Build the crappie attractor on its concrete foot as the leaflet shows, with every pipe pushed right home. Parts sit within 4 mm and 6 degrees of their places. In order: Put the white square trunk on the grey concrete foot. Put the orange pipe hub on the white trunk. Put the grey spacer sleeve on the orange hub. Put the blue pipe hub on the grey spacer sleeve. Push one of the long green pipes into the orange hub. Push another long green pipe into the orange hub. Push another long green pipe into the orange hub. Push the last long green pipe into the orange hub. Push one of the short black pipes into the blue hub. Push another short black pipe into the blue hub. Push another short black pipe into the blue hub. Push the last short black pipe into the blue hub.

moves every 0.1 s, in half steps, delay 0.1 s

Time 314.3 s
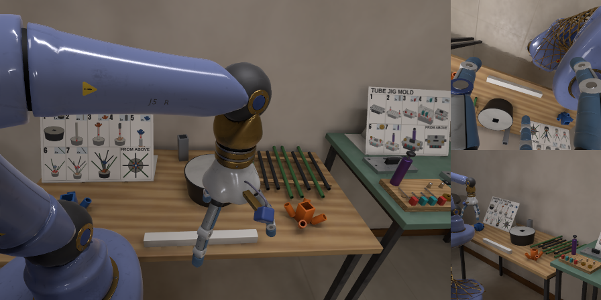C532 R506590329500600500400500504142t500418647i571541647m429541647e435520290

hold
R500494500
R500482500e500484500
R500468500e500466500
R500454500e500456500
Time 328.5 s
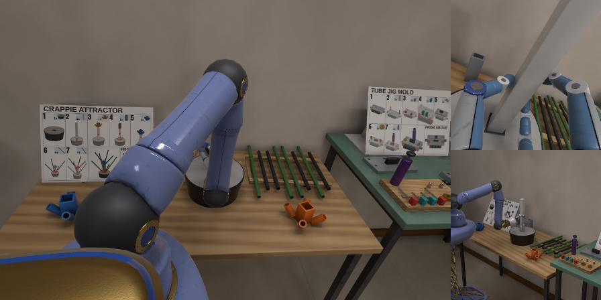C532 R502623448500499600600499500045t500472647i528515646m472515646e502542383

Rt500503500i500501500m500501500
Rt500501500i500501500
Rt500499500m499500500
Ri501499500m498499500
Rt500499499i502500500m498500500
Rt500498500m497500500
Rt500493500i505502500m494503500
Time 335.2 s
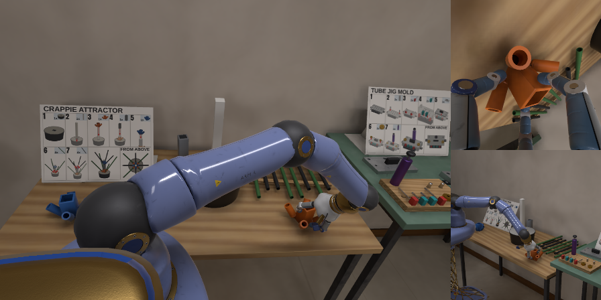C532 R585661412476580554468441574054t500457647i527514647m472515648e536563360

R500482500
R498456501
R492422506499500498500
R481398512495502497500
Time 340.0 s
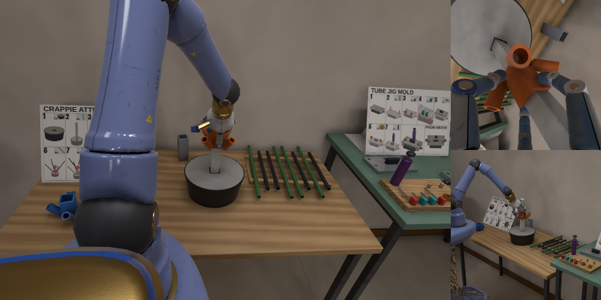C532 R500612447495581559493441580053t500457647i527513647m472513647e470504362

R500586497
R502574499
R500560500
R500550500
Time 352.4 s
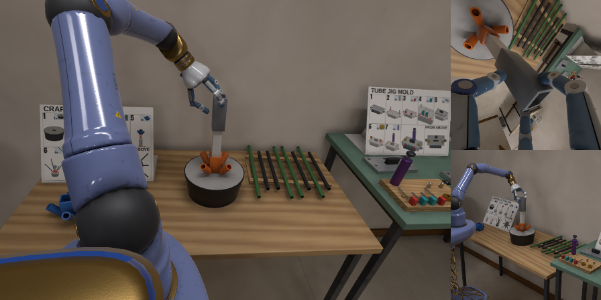C532 R497585449563577506577436508054t500457647i528514647m473514647e438517369

R499574498
R499564498
R500552500
R500540500500498500500
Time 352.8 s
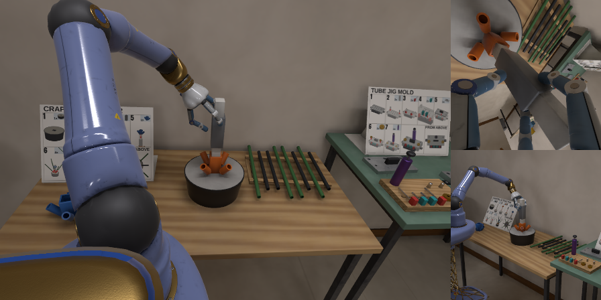C532 R496600449563577506577436508054t500457647i528514647m473514647e436522373

R500532500
R499522498
R500516500
R500510500
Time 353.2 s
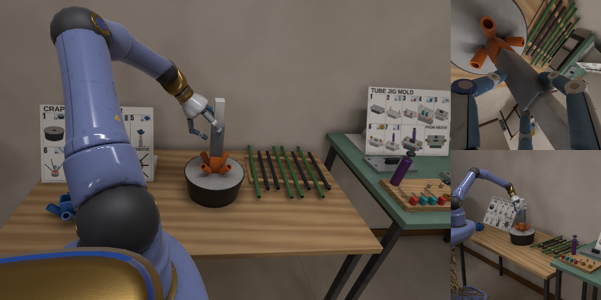C532 R496607449563577507577436508054t500457647i528514647m473514647e435524374

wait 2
R500502500
hold
Ri499501500m501501500
R502502499i499500500m501500500
Ri500499500m499500500
Rt500498500i501500500
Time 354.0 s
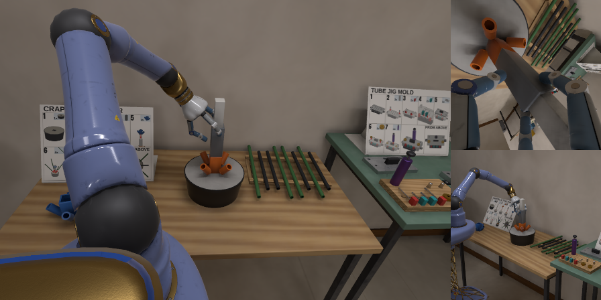C532 R496608449563577507577436508056t500457647i529515647m472515647e435524374

Rt500497500m499501500
Rt500496500i502502500m498501500
Rt500495500i505504500m495504500
Rt500497500i508507499m491506499
Rt500500499i506505499
R497498500t500503500i501502499m498502499
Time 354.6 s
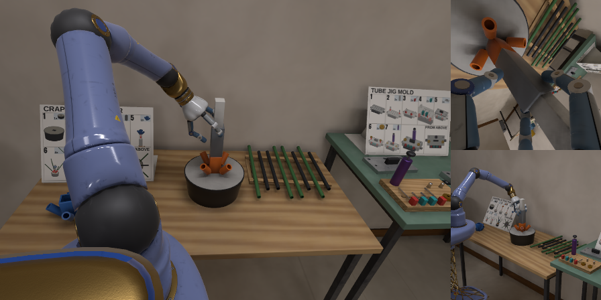C532 R496608449563577507577436508067t500452647i534518647m467518647e435524374

R483490498t500505500
R464480496t500505500m502500500
R440472491498500501500t500505500
R422472488498500504500i495497499m505498499
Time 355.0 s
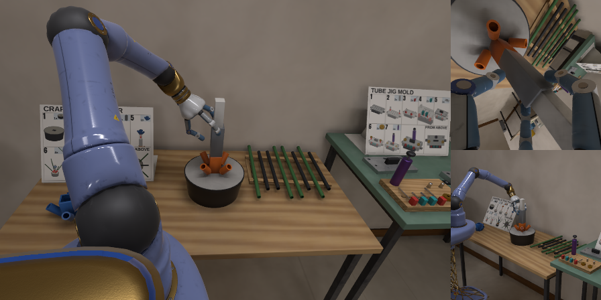C532 R491605448563577507577437508067t500457646i535520646m465520647e432522371

R406492477500498510500i499500500m500500501
R396520467501494517500m499500500
R390540459498492524500
R390548457498492527500
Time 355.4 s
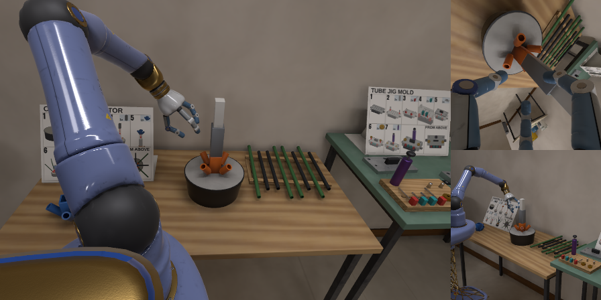C532 R471606443556582509582443511064t500459646i534520646m466520647e427518364

R389550452498492530500i501500500
R389550452498492530500
R387550453497492528500
R387548453497492528500
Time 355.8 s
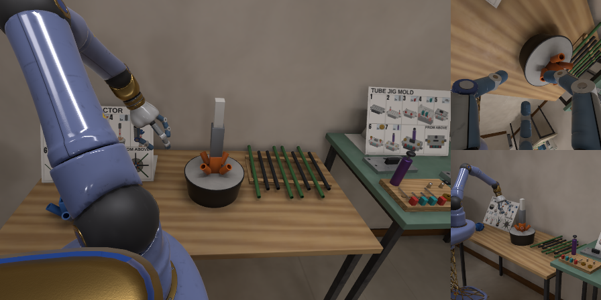C532 R450615434540591511590459516065t500459646i535520646m465520647e426515359

R386546455497492528500
R387544453494492528500
R386544452492492529500
R386542452492492529500
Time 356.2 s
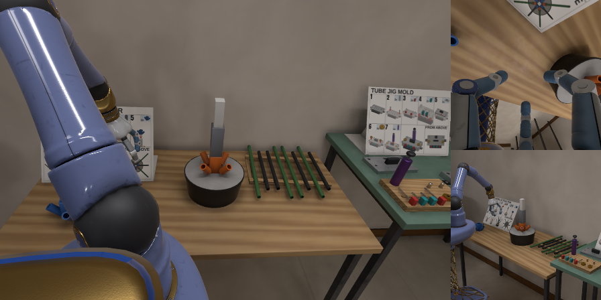C532 R422626423520598509595479523065t500459646i535520646m465520647e423514355

R385540453492492529500
R383538454489492529500
R383538454487492528500
R389536455487494528500
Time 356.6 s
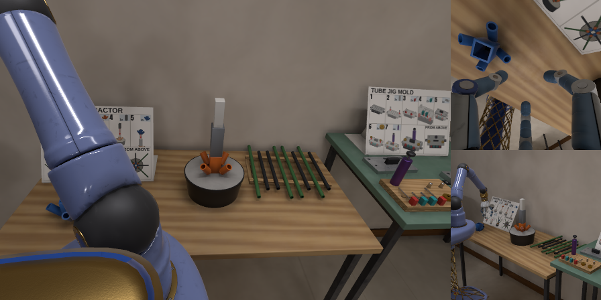C532 R398635413500600503596499529065t500459646i535520646m465520647e421517357

R401534461488494524500
R423534469490496520500
R452534481493498513500
R479530493
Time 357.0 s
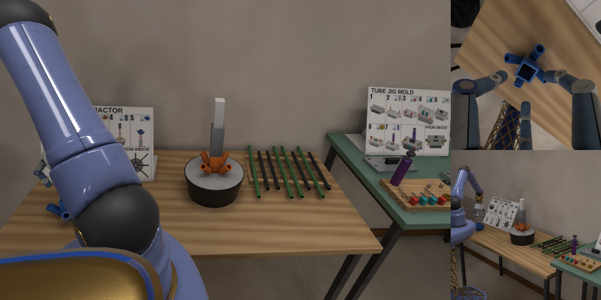C532 R378642404486599495594515532065t500459646i535520646m465520647e419522361

R493518501
R498506501500500503500
hold
hold
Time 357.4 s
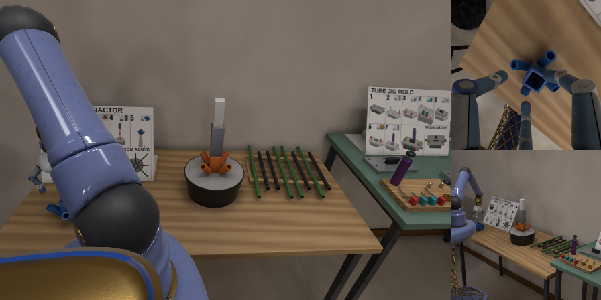C532 R377645404484599494593517532065t500459646i535520646m465520647e418524362

R502516499
R502534499501500502500
R500546500
R502546499
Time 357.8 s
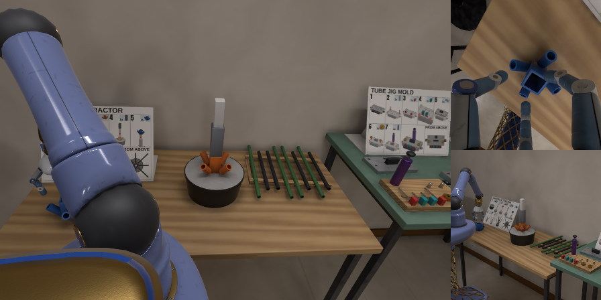C532 R377650404483598494593518532065t500459646i535520646m465520647e418527365

R500536500
R501522502
R500510500
hold
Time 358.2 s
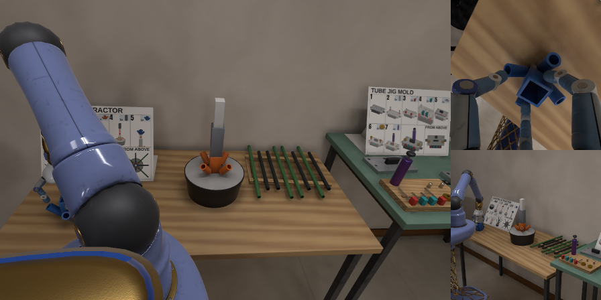C532 R377657404483598495593518532065t500459646i535520646m465520647e417531367

hold
hold
Ri491495500m509495500
hold
hold
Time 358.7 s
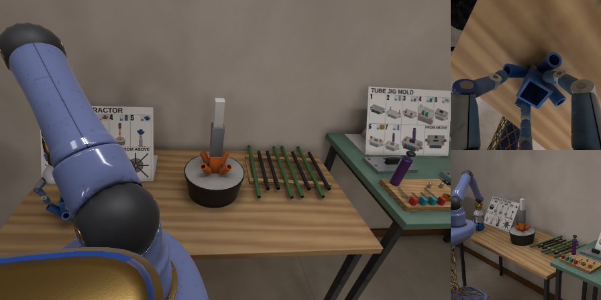C532 R377657404483598495593518532057t500459646i530517647m470517647e417531367

Ri495497500
Ri494497500m505498500
Ri492496499m507497499
Ri490497498m510497498
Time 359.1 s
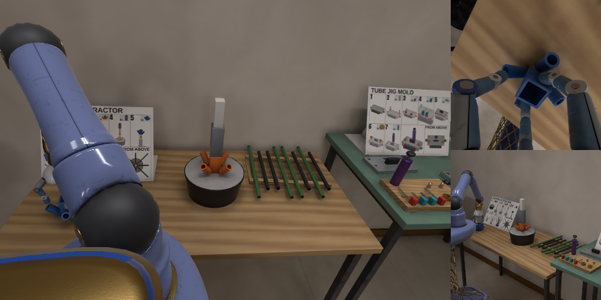C532 R377657404483598495593518532054t500459646i528515647m471515647e417531367

Ri489498497m512497497
Ri488499496m513498496
Ri487500496m515498496
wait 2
R500480500
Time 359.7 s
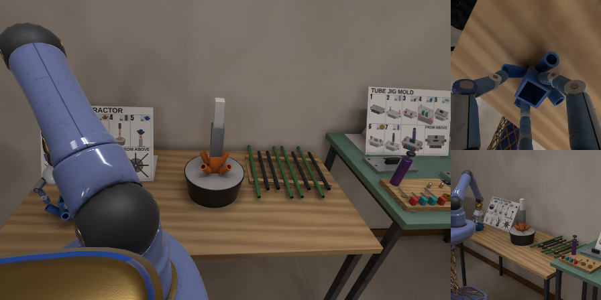C532 R377657404483598495593518532053t500459646i527514647m472515647e417531367

R503454500
R514424505500504503500
R530404512497512505500
R554396521493524508500
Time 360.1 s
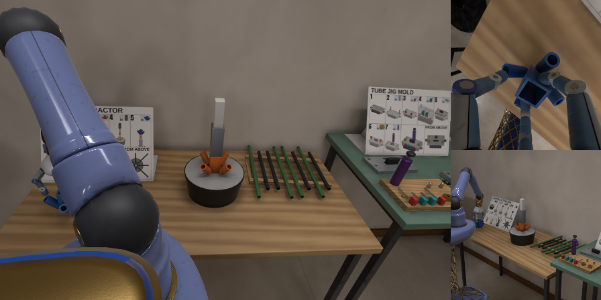C532 R379643405481598495594520529053t500459646i527515647m473515647e422521363

R575398528490532510500
R590404534490538510500
R595410537490540510500
R596412539492542506500
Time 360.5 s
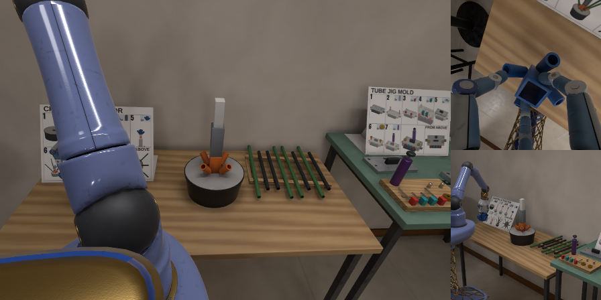C532 R396623412472596495596528503053t500459646i528515647m473515647e437508359

R596410539491542502500
R596410539492542499500
R596412539493542498500
R596412539493542495500
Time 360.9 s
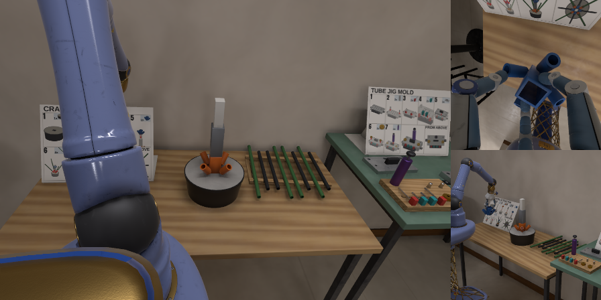C532 R416604420470595500592529473053t500459646i528516647m473515647e447501352

R595412540492542493500
R596412542494542492500
R596412542495542491500
R598414540495542491500
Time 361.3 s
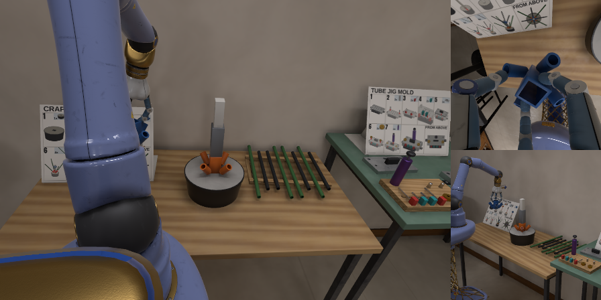C532 R433589427474597503582524449053t500459646i528516647m473515647e451498349

R599414542495544491500
R599418542497544490500
R599420539497544490500
R602424540498544491500
